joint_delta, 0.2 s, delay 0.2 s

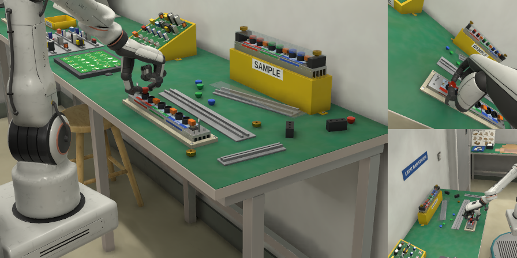R joints -31 -4 125 -59 45 66, 540 188 48, 5 -2 -100, 97 -23 5, 7, tips 24 46 154, 25 84 156, 9 64 89, -14 61 80, -31 59 72. Torso joints 334. Base. Camera -604 -1176 688, 64 66 -39, 71 -71 -3

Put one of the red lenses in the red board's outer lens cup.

R498506508485492522493t501505498i501496498m500500500r500500500l501500500 B500500500
